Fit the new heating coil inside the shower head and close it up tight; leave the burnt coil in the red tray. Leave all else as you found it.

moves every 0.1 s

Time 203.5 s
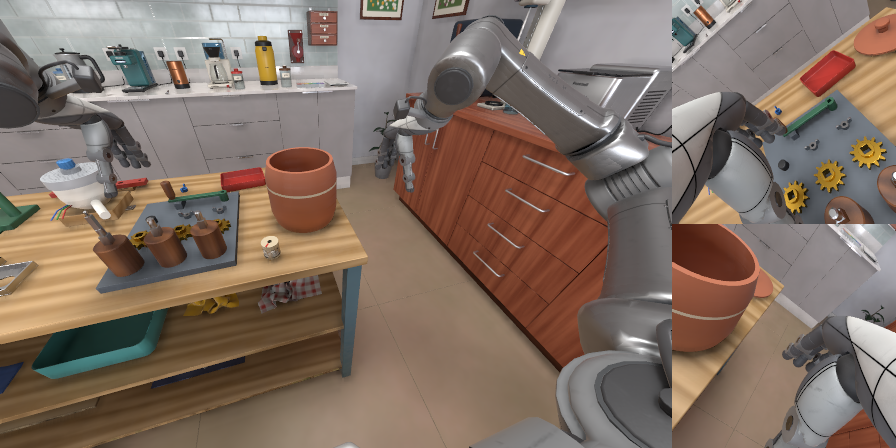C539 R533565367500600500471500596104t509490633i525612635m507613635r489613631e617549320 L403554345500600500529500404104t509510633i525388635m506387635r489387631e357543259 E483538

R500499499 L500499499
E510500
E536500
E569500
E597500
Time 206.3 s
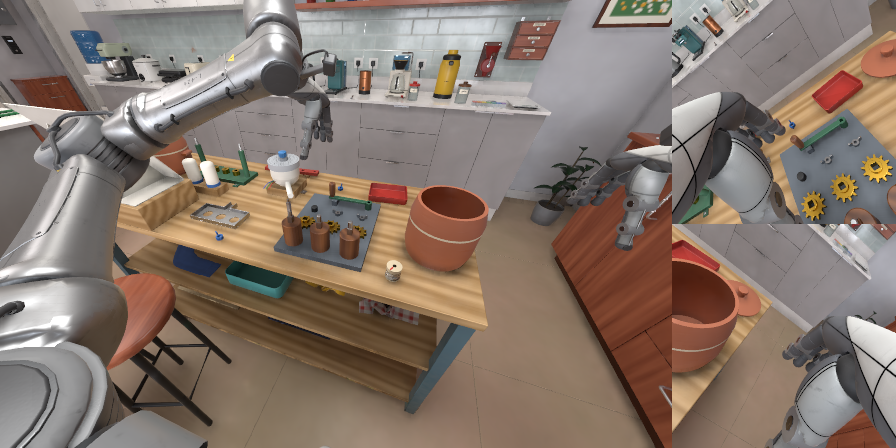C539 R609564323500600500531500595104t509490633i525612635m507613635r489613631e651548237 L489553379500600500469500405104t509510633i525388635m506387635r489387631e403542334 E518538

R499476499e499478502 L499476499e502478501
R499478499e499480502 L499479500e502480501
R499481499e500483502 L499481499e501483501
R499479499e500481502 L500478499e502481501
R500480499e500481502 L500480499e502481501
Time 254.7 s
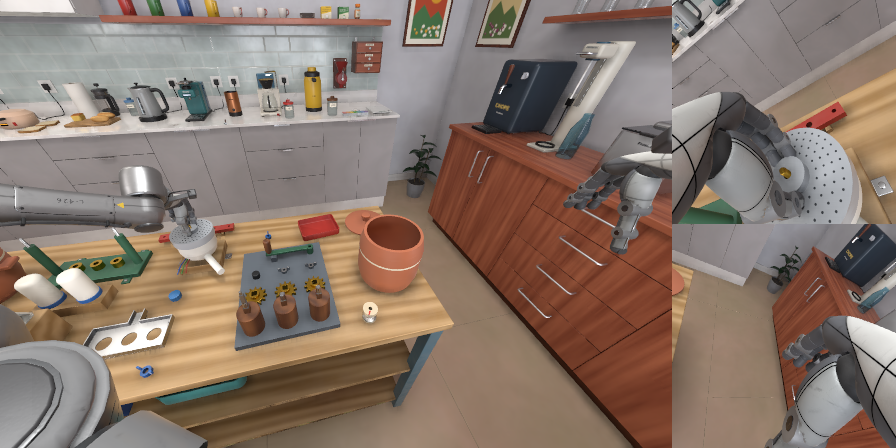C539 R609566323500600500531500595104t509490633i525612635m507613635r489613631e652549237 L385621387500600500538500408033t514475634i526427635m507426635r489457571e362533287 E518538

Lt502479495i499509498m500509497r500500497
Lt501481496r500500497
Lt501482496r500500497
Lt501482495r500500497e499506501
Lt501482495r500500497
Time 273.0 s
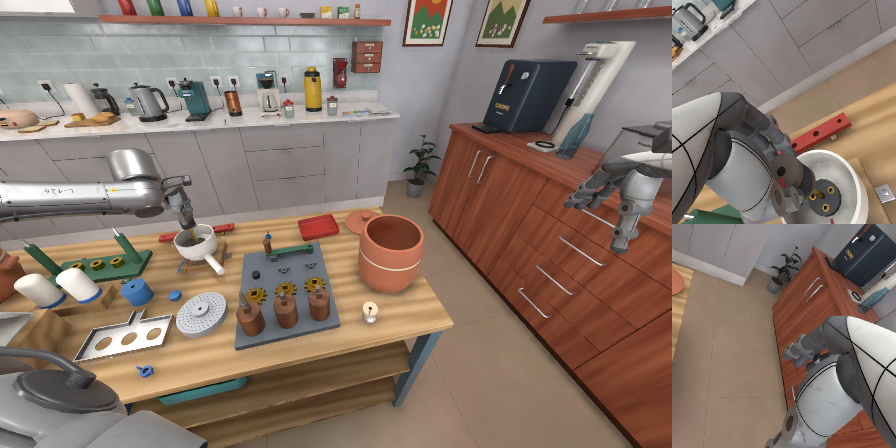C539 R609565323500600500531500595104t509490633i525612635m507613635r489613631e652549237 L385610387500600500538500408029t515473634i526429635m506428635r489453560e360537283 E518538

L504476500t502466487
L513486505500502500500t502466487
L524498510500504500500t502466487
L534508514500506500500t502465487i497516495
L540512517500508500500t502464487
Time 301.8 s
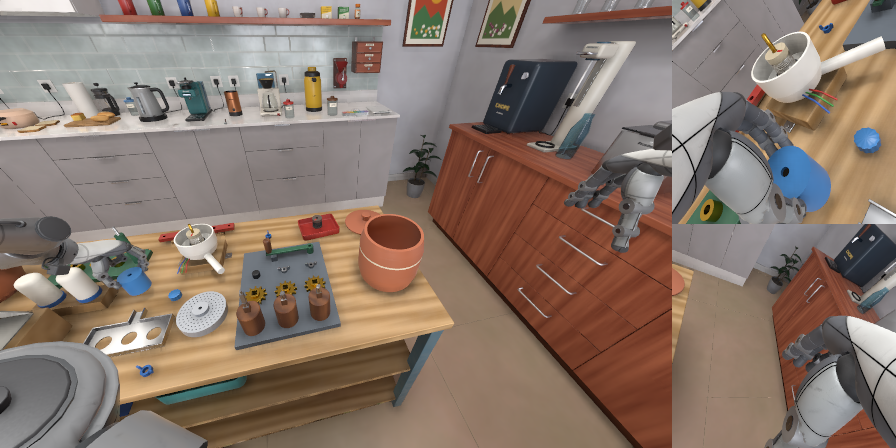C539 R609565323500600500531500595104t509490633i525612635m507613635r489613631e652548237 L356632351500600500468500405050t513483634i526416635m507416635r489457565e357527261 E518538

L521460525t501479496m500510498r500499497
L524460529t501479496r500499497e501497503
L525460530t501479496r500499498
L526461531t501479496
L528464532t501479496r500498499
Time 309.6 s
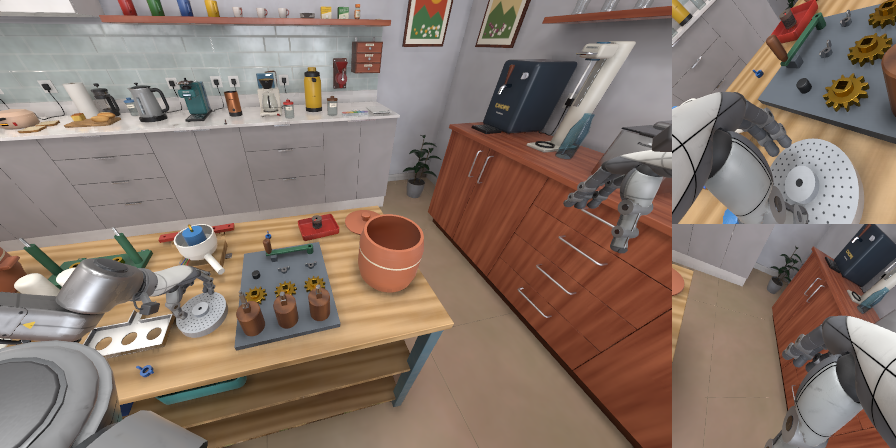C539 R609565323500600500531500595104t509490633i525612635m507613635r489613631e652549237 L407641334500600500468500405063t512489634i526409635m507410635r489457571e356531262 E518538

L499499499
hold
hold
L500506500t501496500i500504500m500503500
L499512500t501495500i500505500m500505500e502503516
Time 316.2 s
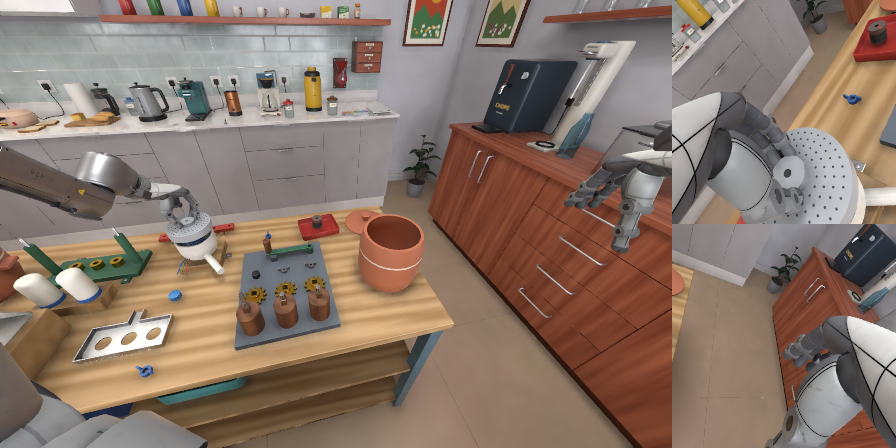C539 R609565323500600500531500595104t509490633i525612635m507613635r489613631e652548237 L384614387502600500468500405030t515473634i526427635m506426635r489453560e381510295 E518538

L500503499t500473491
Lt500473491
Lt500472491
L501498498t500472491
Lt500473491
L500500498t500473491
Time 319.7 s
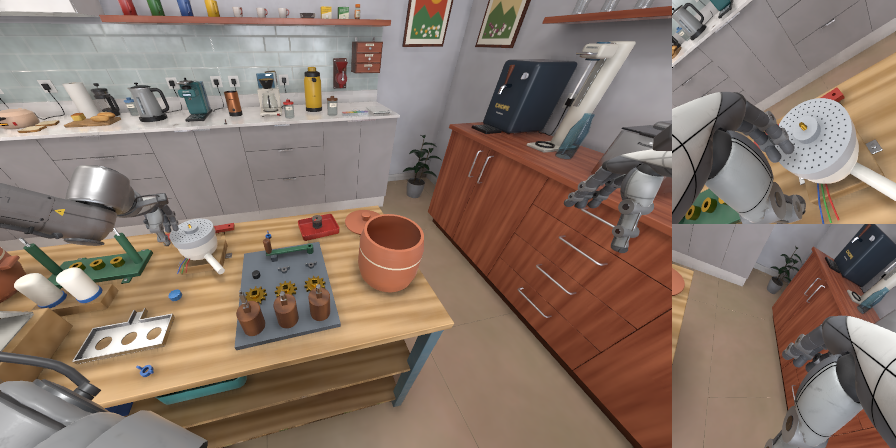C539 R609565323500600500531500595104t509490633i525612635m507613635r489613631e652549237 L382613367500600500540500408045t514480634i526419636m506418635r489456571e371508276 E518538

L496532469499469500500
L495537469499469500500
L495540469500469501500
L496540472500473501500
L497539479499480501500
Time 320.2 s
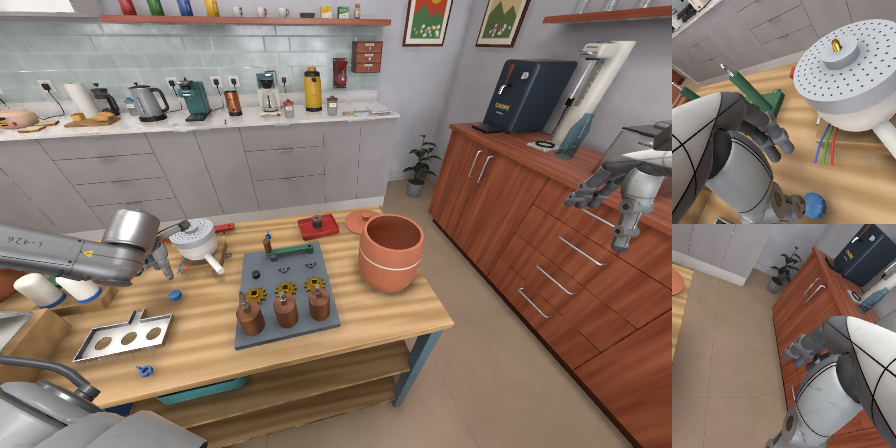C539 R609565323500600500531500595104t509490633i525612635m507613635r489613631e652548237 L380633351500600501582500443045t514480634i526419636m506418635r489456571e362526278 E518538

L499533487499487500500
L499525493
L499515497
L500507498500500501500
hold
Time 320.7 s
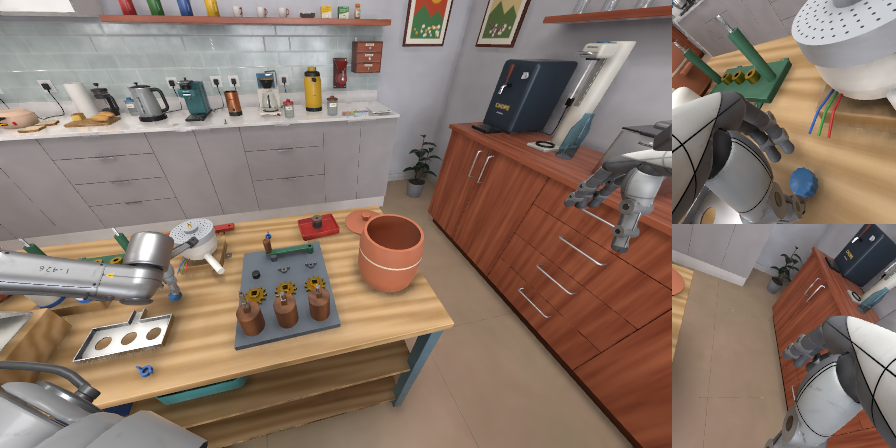C539 R609565323500600500531500595104t509490633i525612635m507613635r489613631e652548237 L380645348500600500588500453045t514480634i526419636m506418635r489456571e357542279 E518538

hold
hold
L500506499i500501500
L499513499t501492499i499504499m500503499r500500499
L499516499t500498500i500502500m500501500r500500501
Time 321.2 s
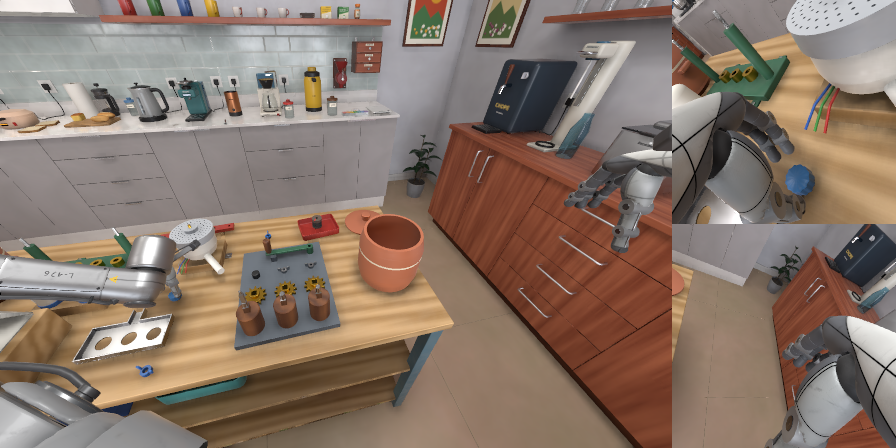C539 R609565323500600500531500595104t509490633i525612635m507613635r489613631e652548237 L380647348500600500588500453043t514479634i526420635m506419635r489456571e356546279 E518538

L499514499t500494499i499503500m500503500r500501500
L500510499t500502500i500499500m500501500r500500501
L500507499m500501500
hold
hold
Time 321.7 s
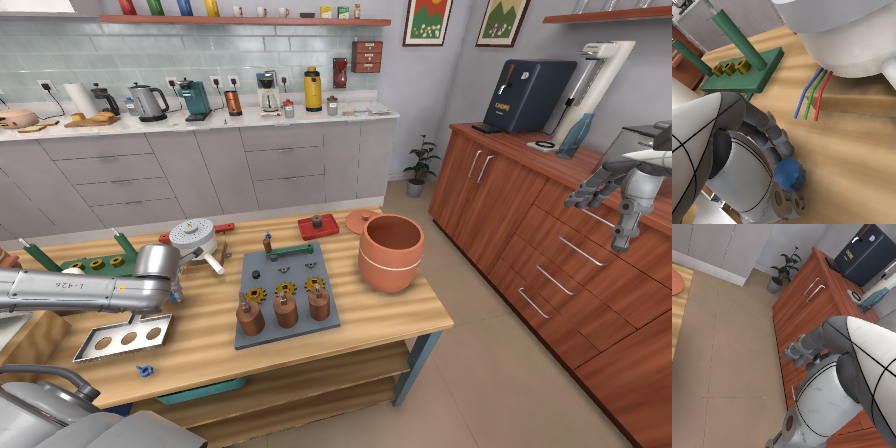C539 R609565323500600500531500595104t509490633i525612635m507613635r489613631e652548237 L380653348500600500588500453040t514477634i525421635m506421635r489456572e355553279 E518538

L500499499
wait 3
Lt500498500i500502500m500503500
Lt501496500i500504500m500504500
Lm500504500
Li500504500m500504500
Lt500497500i500504500m500504500
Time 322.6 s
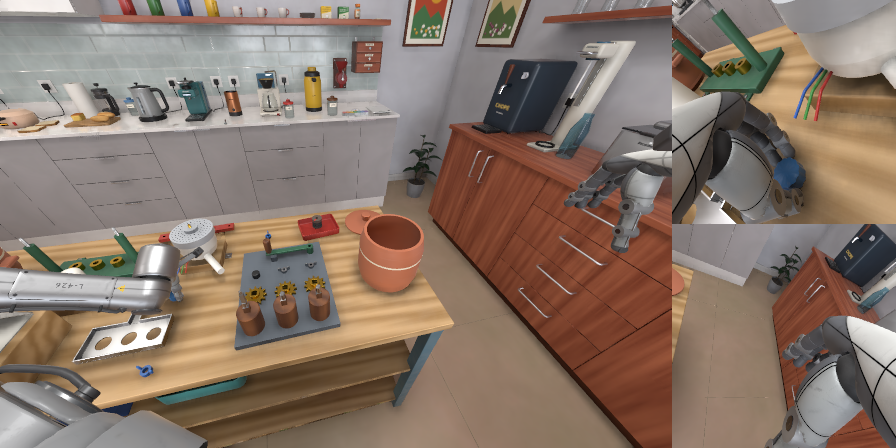C539 R609565323500600500531500595104t509490633i525612635m507613635r489613631e652548237 L380653348500600500588500453032t515473634i525425635m506426635r489456572e355553279 E518538

Lm500504500
Lt500497500i500504500m500504500
Lt500502500i500504500m500499500
hold
Lt500495499i500501500m500503499r500500499
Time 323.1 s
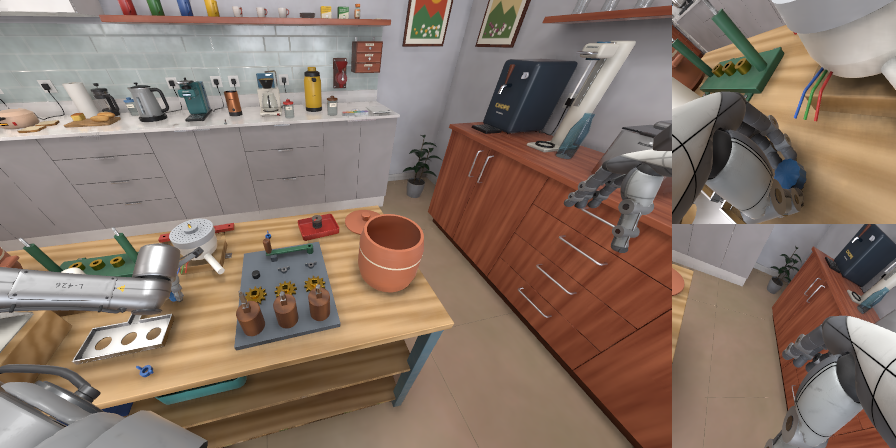C539 R609565323500600500531500595104t509490633i525612635m507613635r489613631e652548237 L380653348500600500588500453029t515474634i526430635m506428635r489456572e355553279 E518538

Lt502481496i499505499m500509498r500500497
Lt502480495i499505498m500509497
L501494499t501485497i499506498m500507498r500500497
L501486499t501484496i499508498m500508497r500500497
L500475500500498500500t501481494i499510497m500510496r500500497
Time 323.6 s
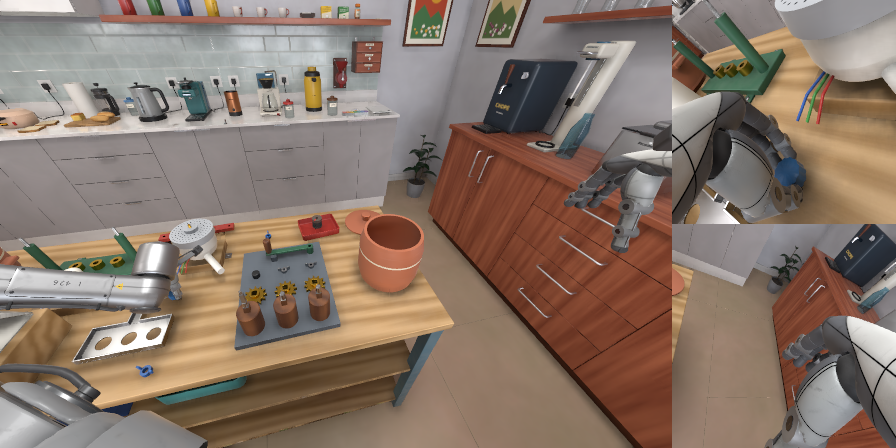C539 R609565323500600500531500595104t509490633i525612635m507613635r489613631e652548237 L380651348500600500588500453025t515470634i526429635m507430635r489456568e355550279 E518538

L501465503500496500500t501480494r500500497
L502458510500492500500t502477492i498513496m499513495r500500497
L502455517500486500500t502475492m499514495r500499497
L502455522500481500500t503472490i497515495m499515494r500499497
L503456525500479500500t503471489r500499497
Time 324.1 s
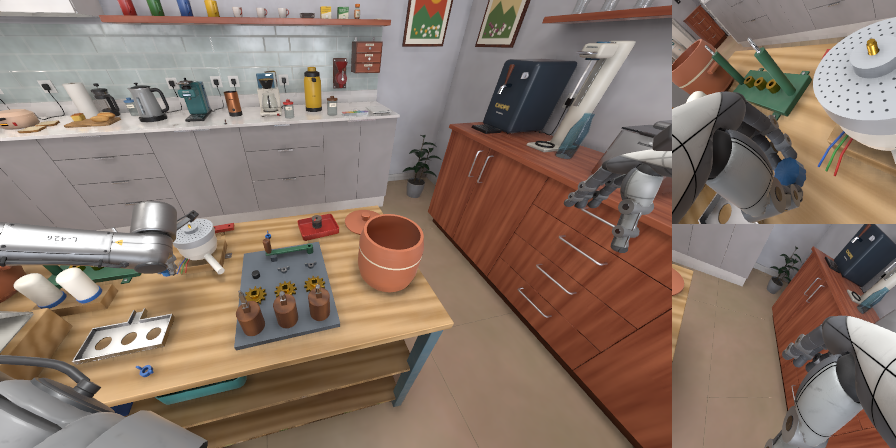C539 R609565323500600500531500595104t509490633i525612635m507613635r489613631e652548237 L380629355500600500596500472024t515470634i526430635m506430635r489455563e358541281 E518538

L504458528500477500500t503470489m500515494r500499498
L504460530500475501500t503471489
L504467530499475501500t503471489i498516495r500498499e516535540
Re500501501 L505477528499477500500t503471489e522514542
L506483527500478500500t502471489e525492540
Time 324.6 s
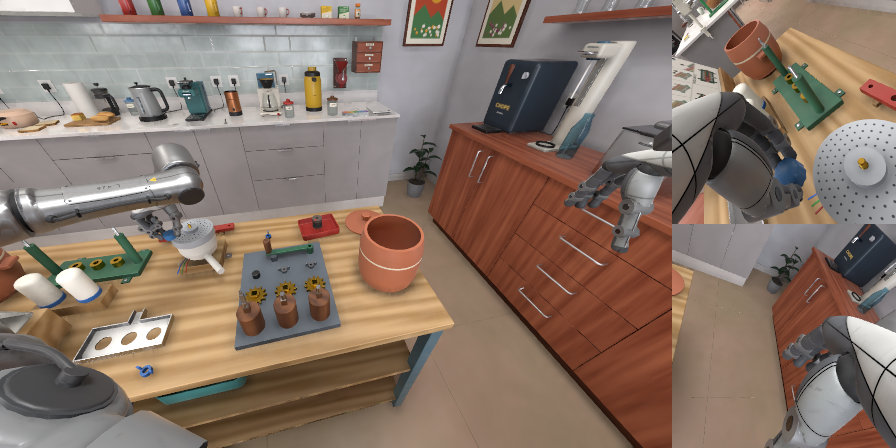C539 R609565323500600500531500595104t509490633i525612635m507613635r489613631e652548237 L382611371501600500599499516023t515469634i525430635m507430635r489453560e364555297 E518538

L505488527500477501500t502471489e527482538
L504490529500475501500t502471489e532481540
L504494528501477500500t502471489e532486537
L504497523501482500500t502471489e528492530
L503503513501489501500t502471489m499516493e519496519
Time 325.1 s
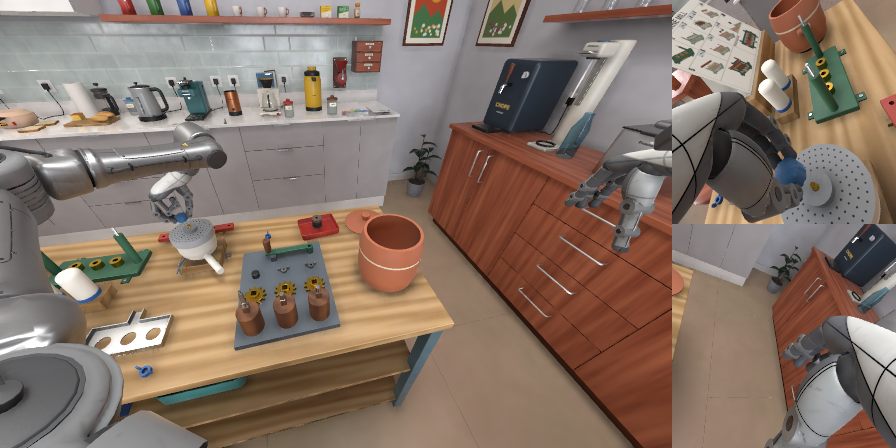C539 R609565323500600500531500595104t509490633i525612635m507613635r489613631e652548236 L384607385501600499584500554023t515469634i526430635m507430635r489453560e378547316 E518538

L501510504t502471489e510497509
L500509499t502471489
L500504498500500500500t502471489
Lt502471490
Lt502471490
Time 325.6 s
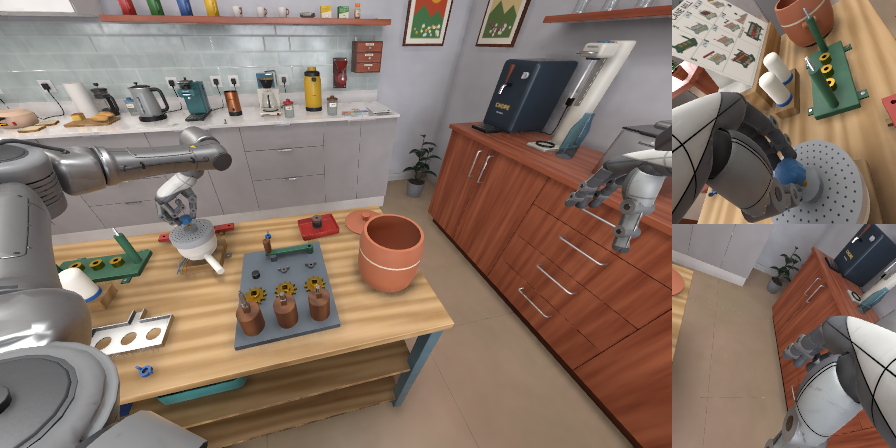C539 R609565323500600500531500595104t509490633i525612635m507613635r489613631e652548236 L385611387500600500582500558023t515469634i526430635m506430635r489453560e381546318 E518538

Lt502471489
L501501499t502471489
L501504499t502471489e503500502
L500506499t502471489e504498503
L500506499t502471489e504498503
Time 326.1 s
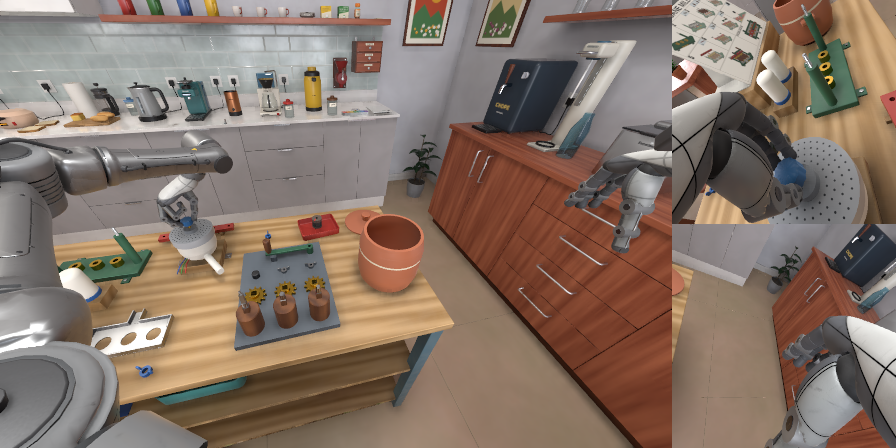C539 R609565323500600500531500595104t509490633i525612635m507613635r489613631e652548236 L385613387500600500582500558023t515469634i526430635m506431635r489453560e381546318 E518538

L500504498t501471489e503500503
Lt501471489
L500499499t501471489
Lt501471489
L501499499t501471489
L501500499501501500500t501471489
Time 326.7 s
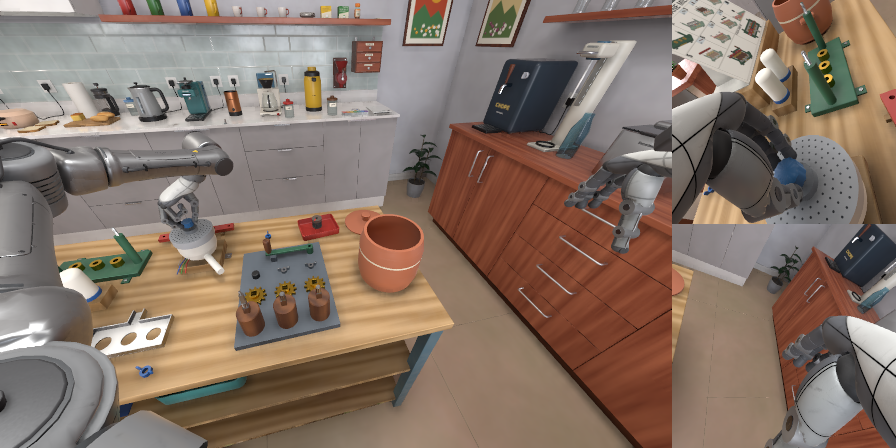C539 R609565323500600500531500595104t509490633i525612635m507613635r489613631e652548236 L385615387500600500582500558023t515469634i526430635m506431635r489453560e381545319 E518538

L500500499500502500500t501471489
L500501498500505500500t501471490
L501502499500509500500t501471490
L500501499500522500500t501471490
L500500499501538500500t501471489
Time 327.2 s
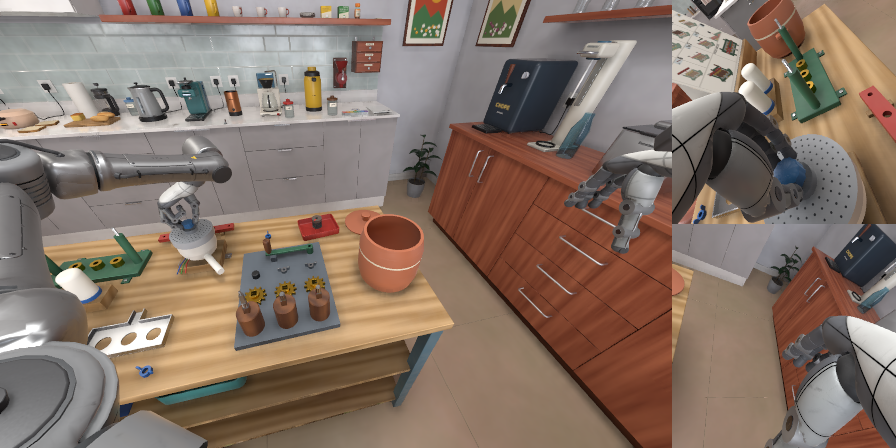C539 R609565323500600500531500595104t509490633i525612635m507613635r489613631e652548236 L384616387500600500594500535023t515470634i526430635m505431635r489453560e379545316 E518538

L500500499501549499500t501471489
L500500499500552499500t500471489i498515495
L500500499500553500500t500471489
L501500499501553500500t500471489
L501500499501552499500t500471489
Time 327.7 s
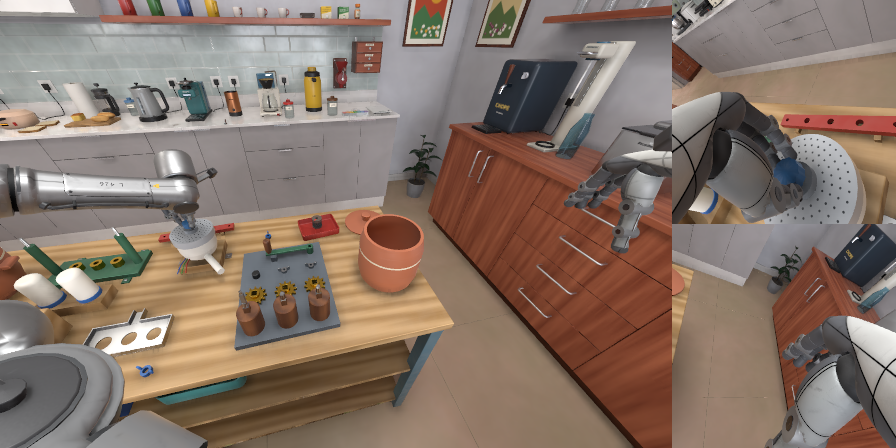C539 R609565323500600500531500595104t509490633i525612635m507613635r489613631e652549237 L385616387499600500582500443023t515469634i526430635m505431635r489453560e366539298 E518538

L500500499500552499500t500471489
L500500499500553499500t500471490m501516493
L501500499501553499500t500471489
L501499499501547499500t500471489
L501499499500539499500t500471490
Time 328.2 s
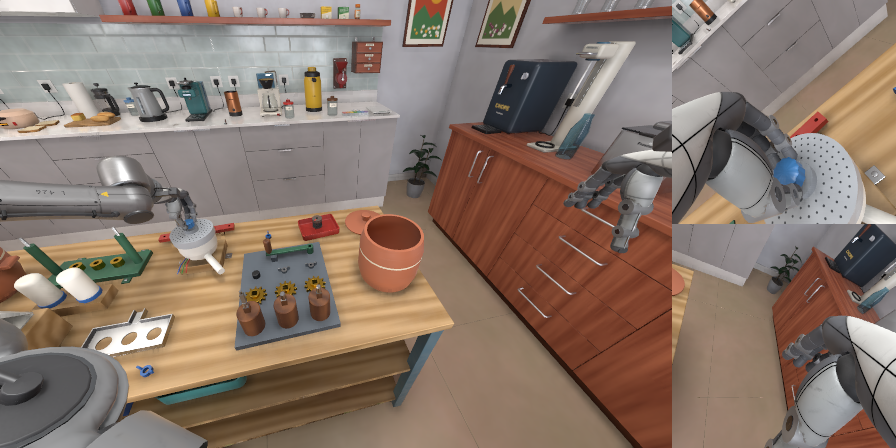C539 R609565323500600500531500595104t509490633i525612635m507613635r489613631e652549237 L385616387499600499503499400023t515469634i526430635m506430635r489453560e361533283 E518538

L501499499500534499500t500471490
L501499499501532499500t500471490
L500499499500532500500t500471489
L500499499500532500500t500471489
L501500499500533500500t500471489
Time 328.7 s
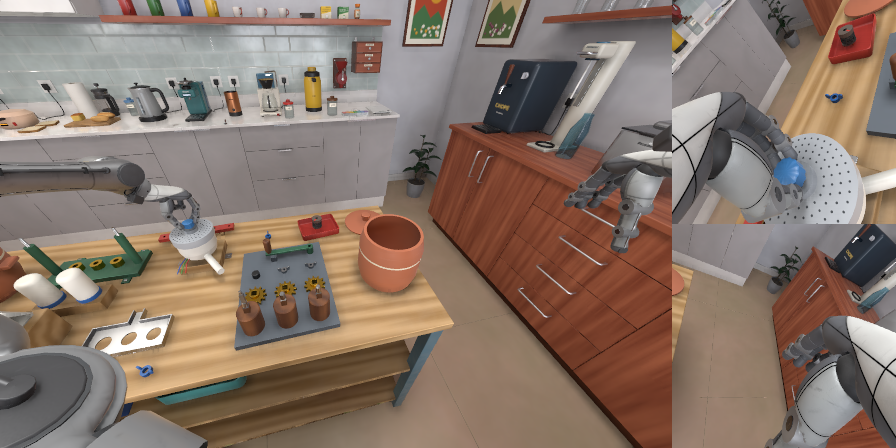C539 R609565323500600500531500595104t509490633i525612635m507613635r489613631e652549237 L384616387500600500446500416023t515470634i526431635m506431635r489453560e361533285 E518538

L501500499500538500500t500471489e510508527
L501499499499544500500t500471489
L502499499499549500500t500471490
L501499499499551500500t500471489m500515493
L501499499499553500500t500470490
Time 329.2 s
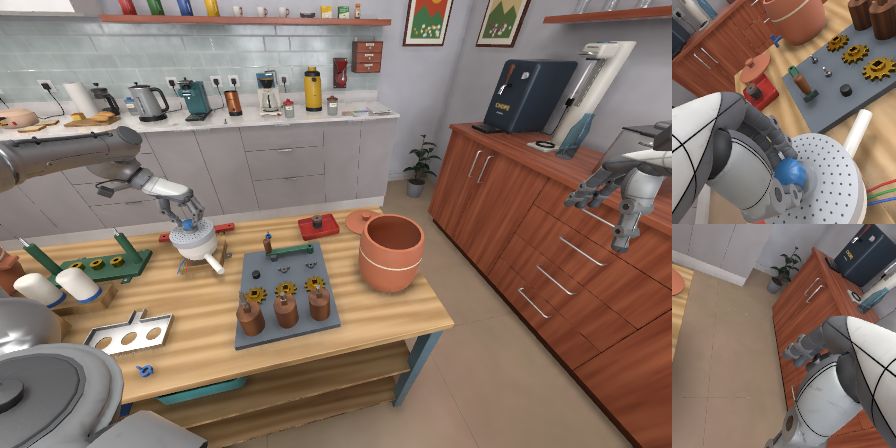C539 R609565323500600500531500595104t509490633i525612635m507613635r489613631e652549237 L385616387500600501401500485023t515470634i526431635m507431635r489453560e369540302 E518538

L501499498499553500500t500470489
L501499498499553501500t500470490e541523551
L501499498499553501500t500470489
L501499498499553502500t500470490
L501499498499553502500t500470489e539509533
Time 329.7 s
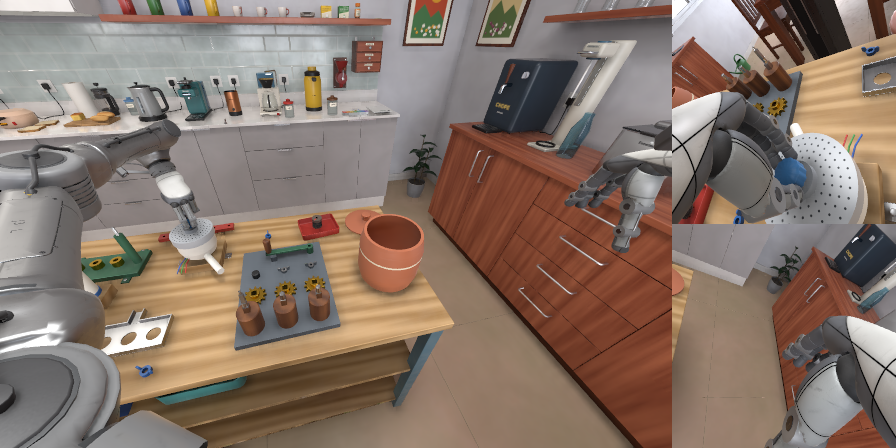C539 R609565323500600500531500595104t509490633i525612635m507613635r489613631e652548237 L385616387501600502433500574023t515470634i526431635m507431635r489453560e387551324 E518538

L501499499499552502500t500470490e534497525
L500499499499552502500t500470490
L500499498499542502500t500470490e509493507
L500499498499528502500t500471489
L500499498499515502500t500471489
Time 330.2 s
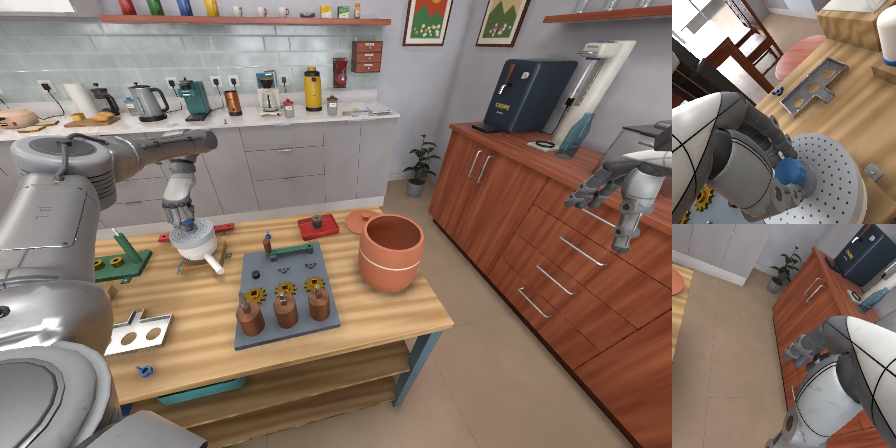C539 R609565323500600500531500595104t509490633i525612635m507613635r489613631e652548237 L385616387501600500499500600023t515470634i526430635m507430635r489453560e394548329 E518538

Lt500471489
L501499499500501501500t500471489
Lt500471489
Lt500475492i497513497m499514495
L500499498499499501500t500489498i499505499m500506498
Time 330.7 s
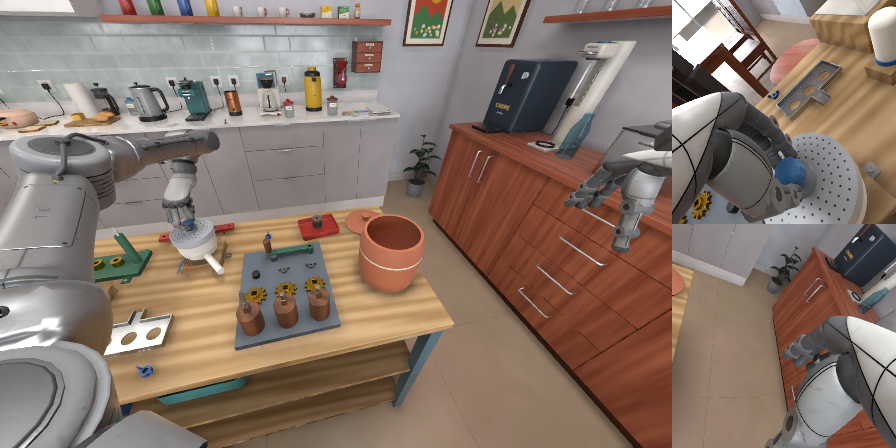C539 R609565323500600500531500595104t509490633i525612635m507613635r489613631e652548237 L385616387501600500501500600024t515470634i526430635m507430635r489453560e394547329 E518538

L500499498500498501500t500501500i500500499m500501500
L500499498500498501500i500500499m500499500
L500499498500498501500i500499500
L500499499500495501500t500500499m500499499
L499499499500491501500t500502499i500498500m500498499
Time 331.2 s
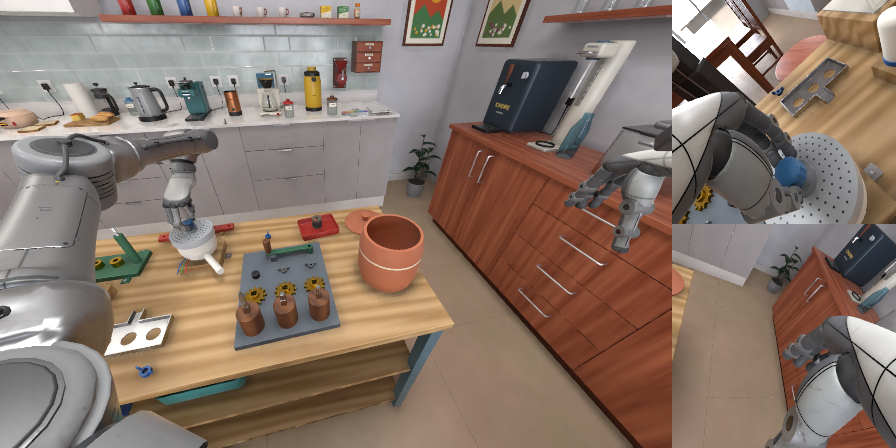C539 R609565323500600500531500595104t509490633i525612635m507613635r489613631e652548236 L385616387501600500494500600028t515472634i527427635m507428635r489453560e394548329 E518538

L499499498500476501500t499505500i500496500m500495500r500501502
L500498498500459500500t499504501i499495500m500495500r500503506
L500499498500450500500t500502501i499497500m500497500r500503507
L499499497500448500500r500502507e485498491
L499498497500447500500m499500500r500501505
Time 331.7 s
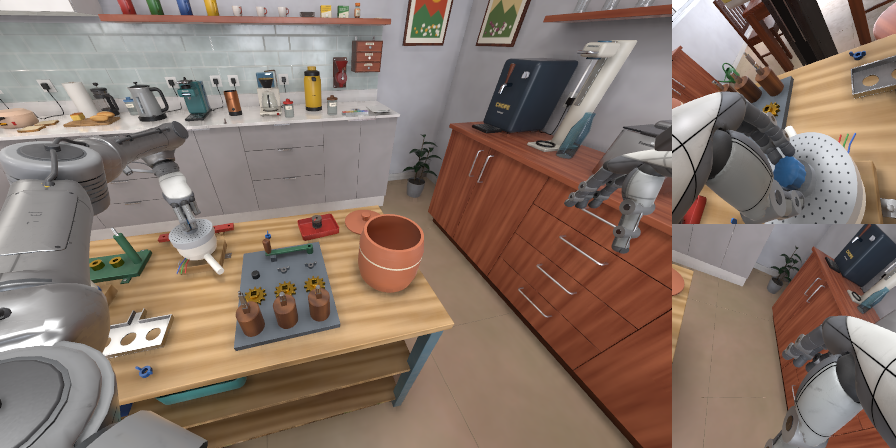C539 R609565323500600500531500595104t509490633i525612635m507613635r489613631e652548236 L385616387499600500424499566036t514476634i526423635m507423635r489456568e391549326 E518538

L500497497501447499500r500500504
L500498497501448499500e462482462
L500498498501448499500
L501498498501447499500
L501498498501447500500
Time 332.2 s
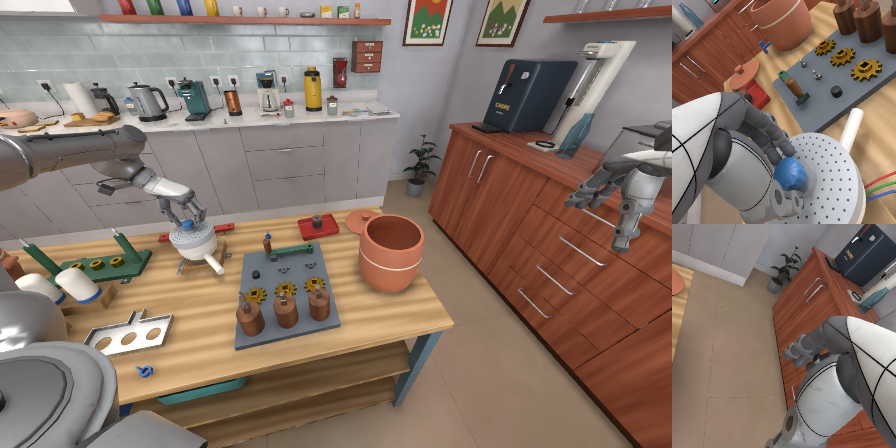C539 R609565323500600500531500595104t509490633i525612635m507613635r489613631e652548236 L385616387499600499404499474036t514475634i526423635m506423635r489456571e371539305 E518538

L500498497501449500500
L500498497501452500500
L501498498502457500500
L501499498502464500500
L502499498502469500500
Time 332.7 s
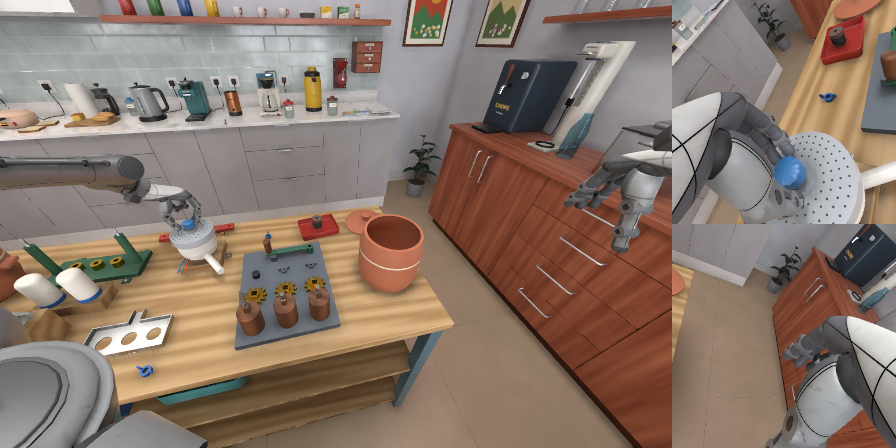C539 R609565323500600500531500595104t509490633i525612635m507613635r489613631e652549237 L384616387500600498451498413036t514475634i526423635m506423635r489456571e362532287 E518538

L502499499502469500500
L503498499502469500500
L503499498501469500500
L502499498501468500500
L501499499501462500500
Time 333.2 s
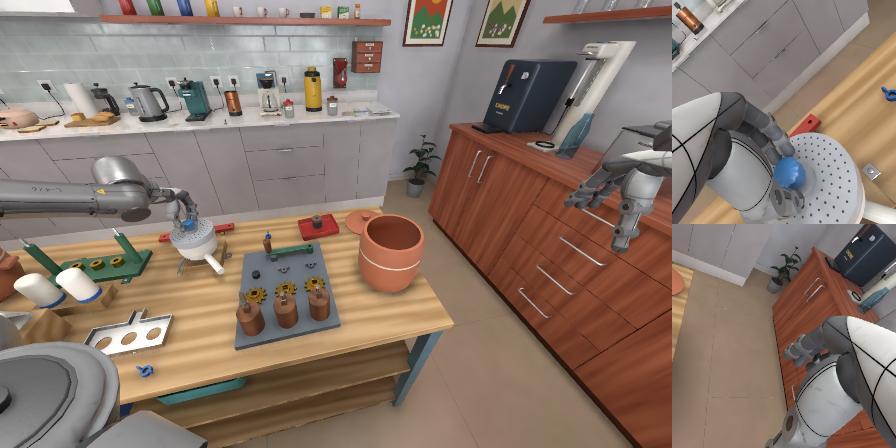C539 R609565323500600500531500595104t509490633i525612635m507613635r489613631e652549237 L384616387500600499509499400036t514475634i526423635m506423635r489456571e361532282 E518538

L501499499501454500500
L501499499501449501500e511504527
L501499500500447501500
L502497500500447501500
L501499498499447501500
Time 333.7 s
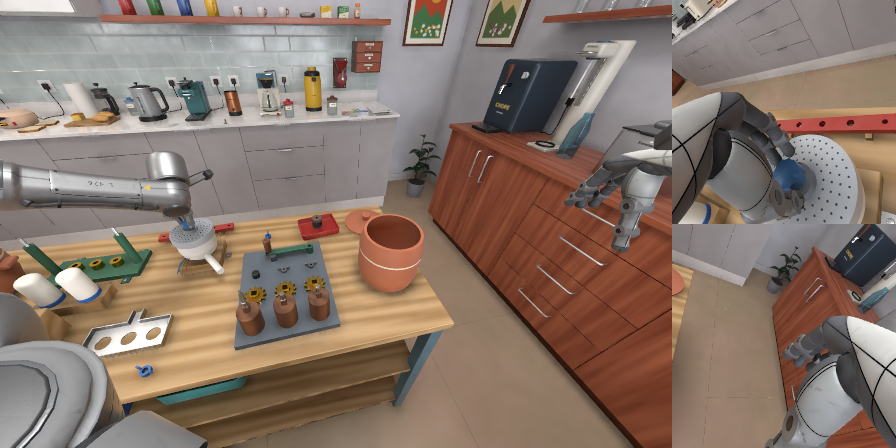C539 R609565323500600500531500595104t509490633i525612635m507613635r489613631e652548237 L384615387501600501587500450036t514475634i526423635m506423635r489456571e366534295 E518538

L501499498499448501500
L501499498499448500500
L501499499499447500500
L502499499498448500500e532509539
L503500498498458500500
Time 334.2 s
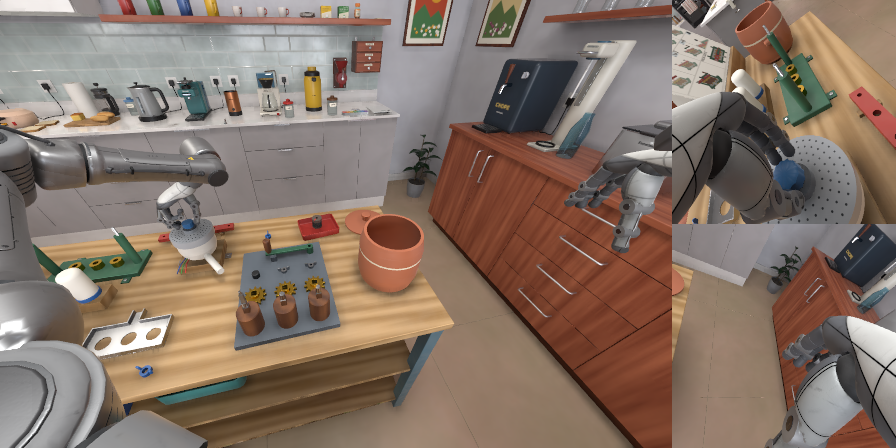C539 R609565323500600500531500595104t509490633i525612635m507613635r489613631e652549236 L384616387500600501591499542036t514475634i526423635m506423635r489456571e379538315 E518538

L502499498499472500500
L501499498499486500500
hold
L501499498
hold
Lt500499500
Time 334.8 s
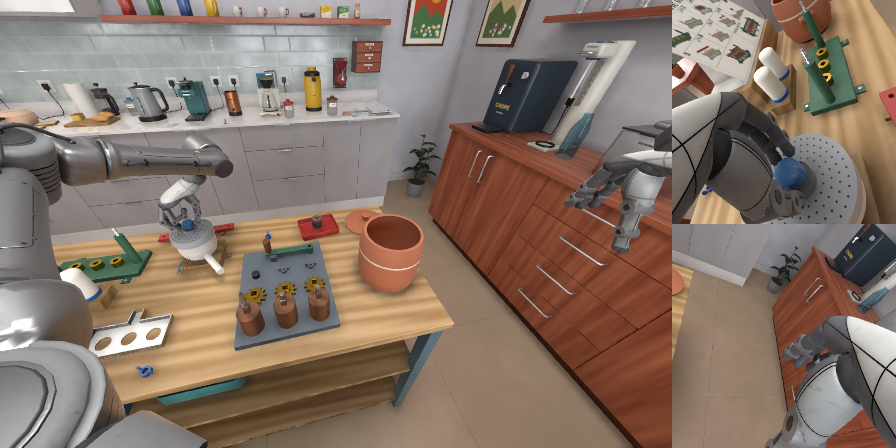C539 R609565323500600500531500595104t509490633i525612635m507613635r489613631e652548236 L385616387500600500582500558036t514475634i526423635m506423635r489456571e383540319 E518538

Lt501496500i500504500m500503500
L500499499500501500500t501492500i500507500m500507500
L500499499500502500500i500510500m500510500
L500499498500503500500t500499500i500504500m500504500
L500499498500503500500t500496499i499501500m500500499
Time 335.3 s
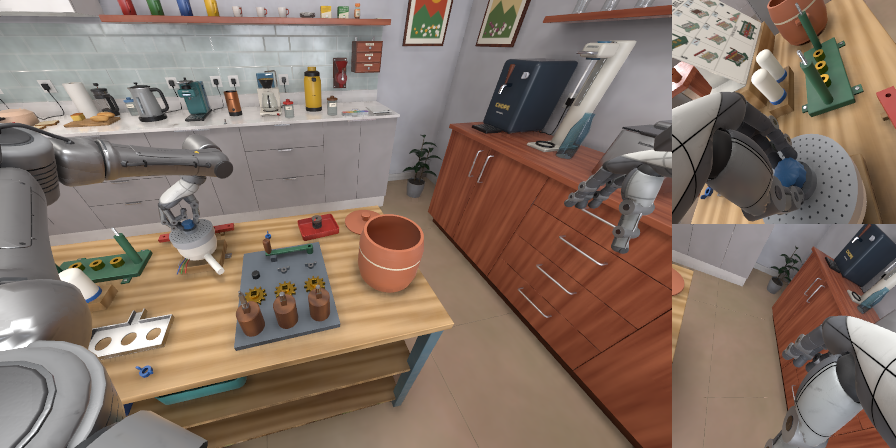C539 R609565323500600500531500595104t509490633i525612635m507613635r489613631e652548236 L384616387500600500584500555027t515472635i526429636m506429635r489456571e383540319 E518538

L500499499500503500500t502483495i499505498m500504497r500500498
L500499499500504500500t503472491i498511496m500510496r500500497
L500499499500508500500t503468488i498514495m500513495r500500497
L500498499501523500500t503470489i498515495r500500497
L499498499501541500500t503470489m499513495r500500497e481491478
